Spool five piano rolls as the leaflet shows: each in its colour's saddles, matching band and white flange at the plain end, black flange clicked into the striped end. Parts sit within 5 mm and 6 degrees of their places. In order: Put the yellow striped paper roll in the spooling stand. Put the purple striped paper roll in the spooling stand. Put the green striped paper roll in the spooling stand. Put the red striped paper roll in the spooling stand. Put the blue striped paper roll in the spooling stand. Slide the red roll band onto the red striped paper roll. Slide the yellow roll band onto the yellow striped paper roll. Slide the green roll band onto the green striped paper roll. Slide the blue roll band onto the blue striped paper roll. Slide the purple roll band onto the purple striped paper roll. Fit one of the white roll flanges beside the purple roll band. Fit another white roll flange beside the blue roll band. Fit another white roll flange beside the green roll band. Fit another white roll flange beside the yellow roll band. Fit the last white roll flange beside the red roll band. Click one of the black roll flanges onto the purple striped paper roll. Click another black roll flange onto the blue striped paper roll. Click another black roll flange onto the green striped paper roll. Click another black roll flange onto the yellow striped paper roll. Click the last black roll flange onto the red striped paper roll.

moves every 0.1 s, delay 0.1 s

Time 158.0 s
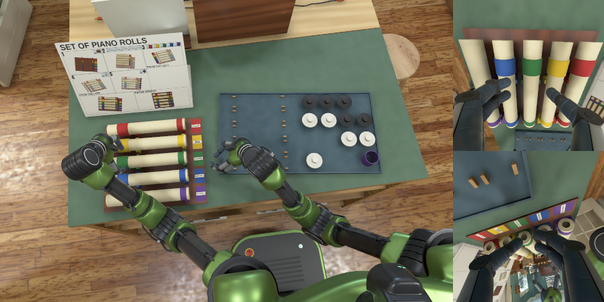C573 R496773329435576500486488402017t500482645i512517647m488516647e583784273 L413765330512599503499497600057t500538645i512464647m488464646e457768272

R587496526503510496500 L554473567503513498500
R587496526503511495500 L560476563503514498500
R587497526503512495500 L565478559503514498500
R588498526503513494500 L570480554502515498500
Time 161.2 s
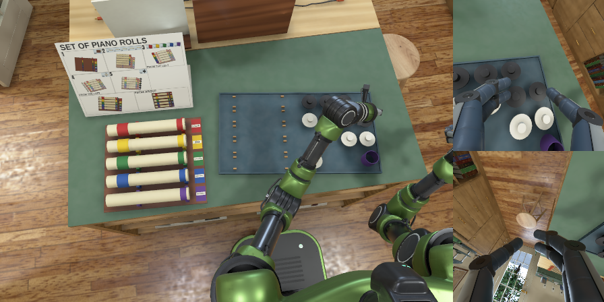C573 R692753350521580557409537481017t500482645i512517647m488516647e640789277 L621765373532579552593483468057t500538645i512464647m488464646e547770287

R499499499 L566501474524517498500
L550501479519513498500
L535501484514510499500
L519500490
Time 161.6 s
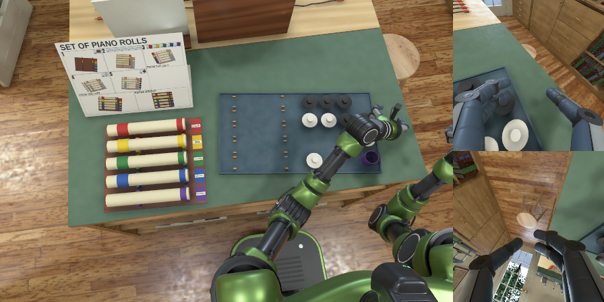C573 R692753349521579557409538481017t500482645i512517647m488516647e640790277 L644765366545562564585493447057t500538645i512464647m488464646e554771281

L509499494504503499500
hold
hold
hold
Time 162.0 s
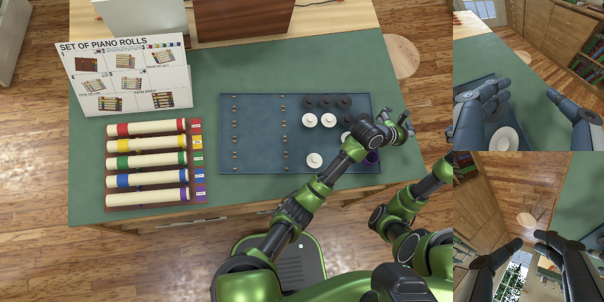C573 R692753350521579557409538481017t500482645i512517647m488516647e640790277 L649765363549557566582496443057t500538645i512464647m488464646e555771279

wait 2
L498499499
R498499499 L497499499
hold
L497499499
hold
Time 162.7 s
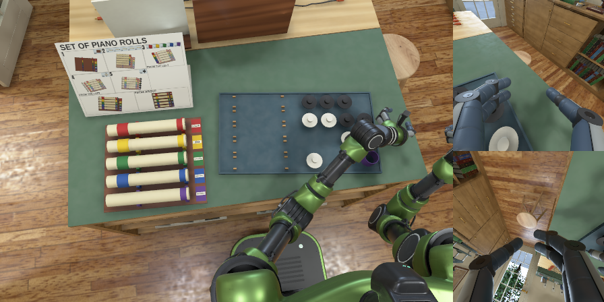C573 R691753350521579557409538481017t500482645i512517647m488516647e640790277 L649765363549557566582496443057t500538645i512464647m488464646e555772279

hold
hold
B499502500
B493510500
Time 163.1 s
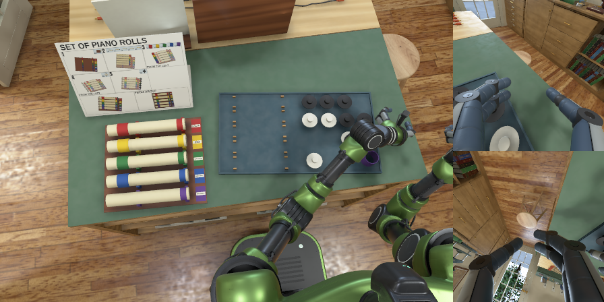C573 R691753350521579557409538481017t500482645i512517647m488516647e640790277 L649765363549557566582496443057t500538645i512464647m488464646e555772279

R498498498 B484522500
B476533501
B471541501
B469546501
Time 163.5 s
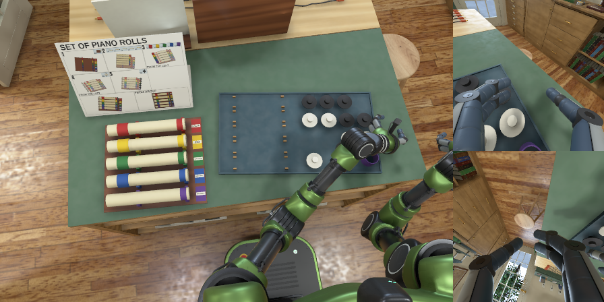C573 R682753341521579557409538481017t500482645i512517647m488516647e632790270 L639765354549557566582496443057t500538645i512464647m488464646e547772271

B469545500
B473539500
B479530501
B487518501
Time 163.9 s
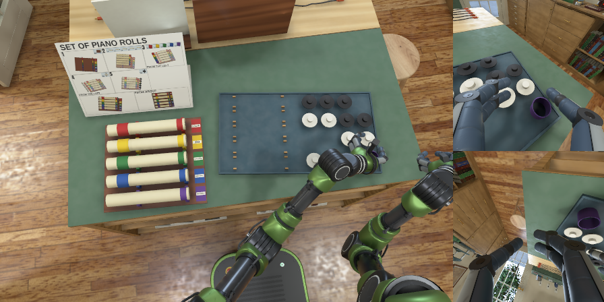C573 R664753325521579557410538481017t500482645i512517647m488516647e615790254 L621765339549557566582496443057t500538645i512464647m488464646e530772256

hold
hold
hold
hold
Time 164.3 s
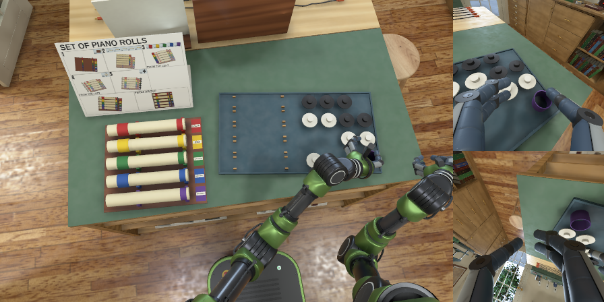C573 R662754324521579557409538481017t500482645i512517647m488516647e611790250 L619765337549557566582496443057t500538645i512464647m488464646e525772252

hold
L497497496
hold
hold
